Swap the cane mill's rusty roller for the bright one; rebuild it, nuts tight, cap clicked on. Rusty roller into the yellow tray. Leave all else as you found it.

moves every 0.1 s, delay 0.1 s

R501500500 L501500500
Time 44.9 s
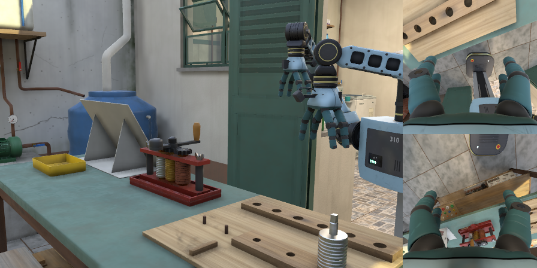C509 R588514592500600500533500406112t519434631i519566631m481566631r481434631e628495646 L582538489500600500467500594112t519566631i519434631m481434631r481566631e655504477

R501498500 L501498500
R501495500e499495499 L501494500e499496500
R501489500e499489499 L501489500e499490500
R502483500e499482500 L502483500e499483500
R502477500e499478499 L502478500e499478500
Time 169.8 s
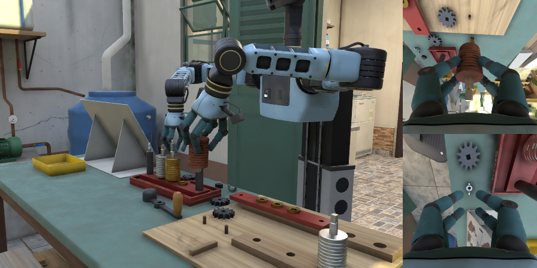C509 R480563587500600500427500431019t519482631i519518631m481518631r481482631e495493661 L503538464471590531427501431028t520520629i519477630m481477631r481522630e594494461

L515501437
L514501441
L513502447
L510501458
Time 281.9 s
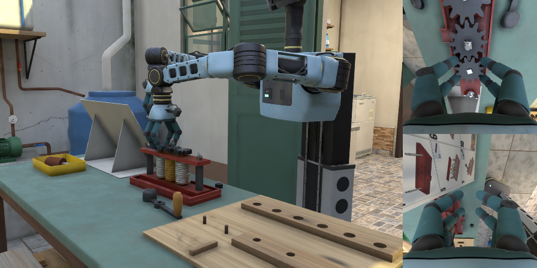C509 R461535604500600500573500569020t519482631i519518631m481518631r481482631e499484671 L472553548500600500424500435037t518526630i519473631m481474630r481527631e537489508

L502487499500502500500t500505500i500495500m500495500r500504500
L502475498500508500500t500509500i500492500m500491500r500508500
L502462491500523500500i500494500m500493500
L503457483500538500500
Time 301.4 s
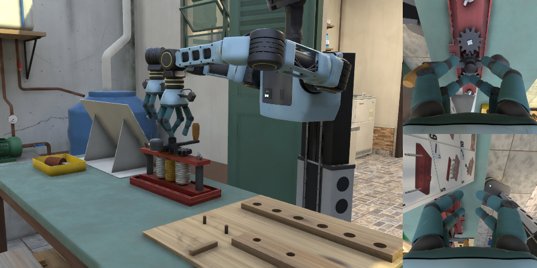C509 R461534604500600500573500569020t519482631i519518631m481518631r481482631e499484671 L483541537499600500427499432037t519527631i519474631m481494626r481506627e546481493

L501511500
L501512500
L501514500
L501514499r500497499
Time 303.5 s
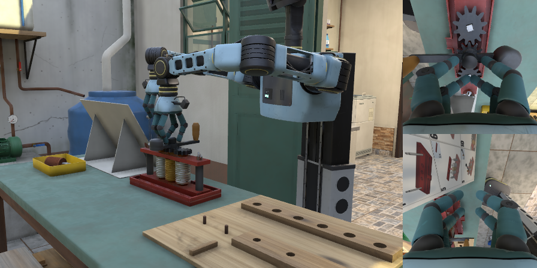C509 R461534604500600500573500569020t519482631i519518631m481518631r481482631e499484671 L477547542500600500428500431037t519527631i519474631m481494626r481507626e541485500

hold
Lt499495500i500505500m500492505r500507505
L501501499t499489500i500511500
Lt500489500i500511500m500493504
Lt500499499i500503499m500501500r500498500
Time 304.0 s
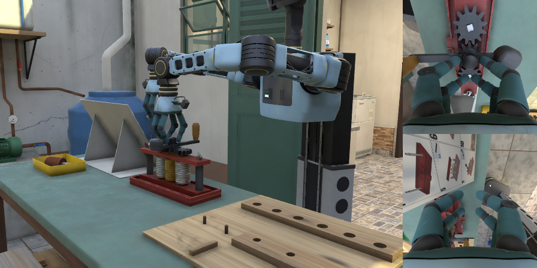C509 R461534604500600500573500569020t519482631i519518631m481518631r481482631e499484671 L477547542500600500428500431028t518522631i519478631m481490630r481512629e541485500

L502500500t500496497i500509496m500512495r500489496
Lt500490496i500518493m500520491r500481492
L502498500t500487495i500520492m500520490r500481491
L501497500
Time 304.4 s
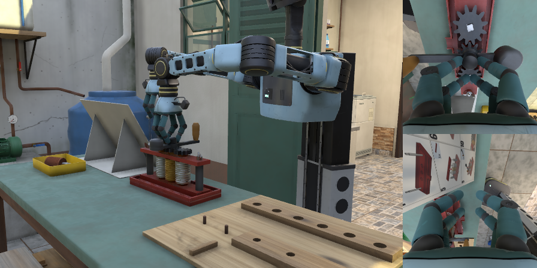C509 R461535604500600500573500569020t519482631i519518631m481518631r481482631e499484671 L477547543500600500428500431021t518519630i519482630m481495628r481507628e541485500

L501497500t500487496i500519492m500516492r500484492
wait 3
L502497500t500491497i500515495m500512494r500488494
L502496500t500497499i500505498m500504498r500496498
Lt500501500i500499500m500499500r500501500
L502495500t500503500i500497500m500497500r500503500
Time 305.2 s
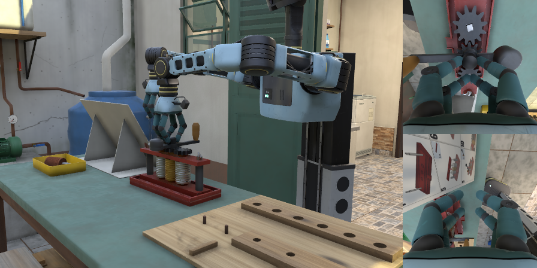C509 R461535604500600500573500569020t519482631i519518631m481518631r481482631e499484671 L477547542500600500428500431021t519518630i519481631m481495629r481507629e541485500

L502487500t500505500i500496500m500495500r500505500
L503477499t500509500i500491500m500484501r500515501
L513466498t500506501i500495501m500483502r500515502
L525460496t500501500i500498500
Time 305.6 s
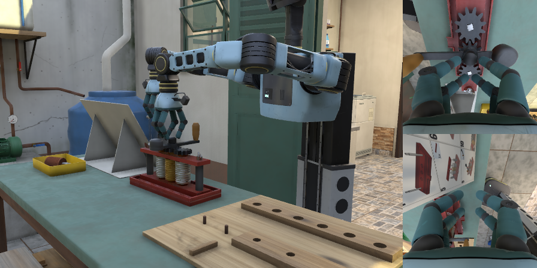C509 R461534604500600500573500569020t519482631i519518631m481518631r481482631e499484671 L477543543500600500428500431033t519524630i519476631m481488629r481513629e542483500

L540460493t500499500m500493501r500506501
L550465491t500499500m500496500
L556473490r500502500
L557481490
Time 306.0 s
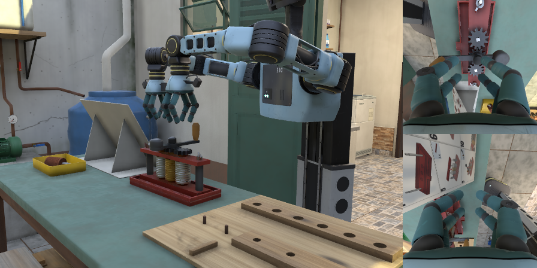C509 R461535604500600500573500569020t519482631i519518631m481518631r481482631e499484671 L488529541499600500428499431036t519526631i519474631m481476631r481524631e549476492

L554489491m500499500
L547496492
L535503495
L524509497e511502490
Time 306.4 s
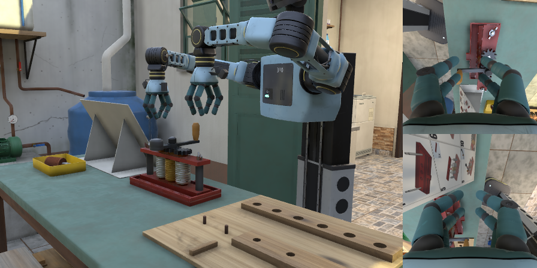C509 R461534604500600500573500569020t519482631i519518631m481518631r481482631e499485671 L507524538498600500428499431036t519526631i519474631m481474631r481526631e560473482

L513508498e505500496
hold
L502501500
hold
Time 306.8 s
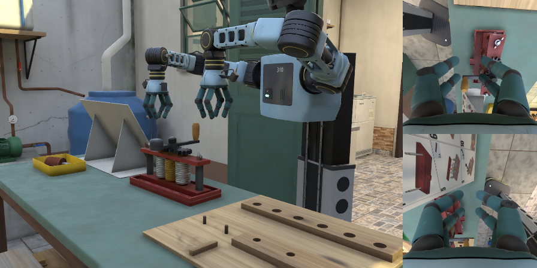C509 R461535604500600500573500569020t519482631i519518631m481518631r481482631e499484671 L513527537500600500428500431036t519526631i519474631m481474631r481526631e563473479

hold
hold
hold
hold
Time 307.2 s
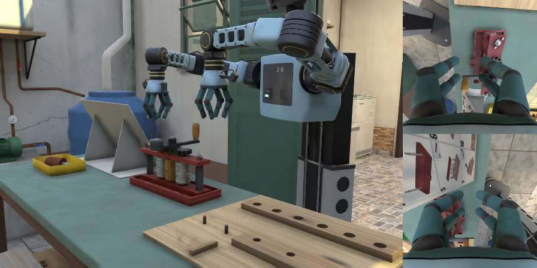C509 R461535604500600500573500569020t519482631i519518631m481518631r481482631e499484671 L513527537500600500428500431036t519526631i519474631m481474631r481526631e563473479

hold
hold
hold
hold
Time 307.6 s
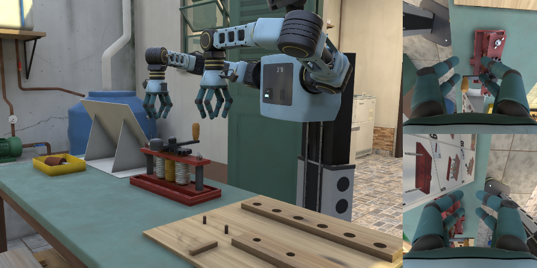C509 R461534604500600500573500569020t519482631i519518631m481518631r481482631e499484671 L513527537500600500428500431036t519526631i519474631m481474631r481526631e563473479

done
